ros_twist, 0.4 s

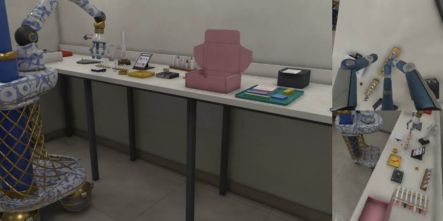R 521 -167 868, -13 7 -99, 90 -42 -15, 18, tips 0 -34 147, 7 4 147, -7 4 147. Base. Camera -1387 -1100 1153, 92 23 -30, 24 -97 -1

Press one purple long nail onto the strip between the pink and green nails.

twist: {linear: {x: 0.062, y: -0.006, z: -0.028}, angular: {x: 0.08, y: 0.23, z: 0.00}}
gripper: {position: 0.017}
thumb: {thumb_x: 0.000, thumb_y: 0.000, thumb_z: 0.000}
index: {index_x: 0.000, index_y: 0.000, index_z: 0.000}
middle: {middle_x: 0.000, middle_y: 0.000, middle_z: 0.000}
cmd_vel: {linear: {x: 0.000, y: 0.000}, angular: {z: 0.000}}
